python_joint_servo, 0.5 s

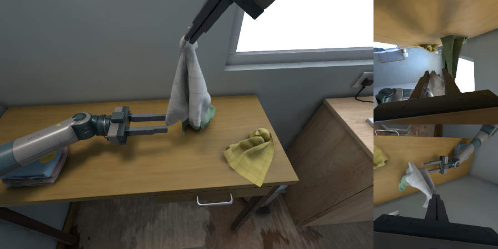R joints 123 41 -89 120 -78 65 -79, 542 -51 1247, 39 46 -80, 15 82 55, 2. L joints 51 49 -72 104 -22 38 -98, 539 37 965, -1 -100 -3, 100 -1 -1, 42. Torso joints 698. Base. Head -5 49. Camera 133 -6 1420, 65 -5 -75, -8 -100 0
right.servo_j([2.147, 0.712, -1.560, 2.101, -1.360, 1.134, -1.385])
right.gripper.move(0.002)
left.servo_j([0.882, 0.852, -1.256, 1.816, -0.386, 0.662, -1.704])
left.gripper.move(0.042)
torso.move(0.698)
base.move(0.000, 0.000, 0.000)
head.move(-0.081, 0.851)

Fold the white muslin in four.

right.servo_j([2.148, 0.712, -1.559, 2.101, -1.359, 1.135, -1.387])
right.gripper.move(0.001)
left.servo_j([0.902, 0.808, -1.283, 1.828, -0.407, 0.603, -1.684])
head.move(-0.082, 0.851)
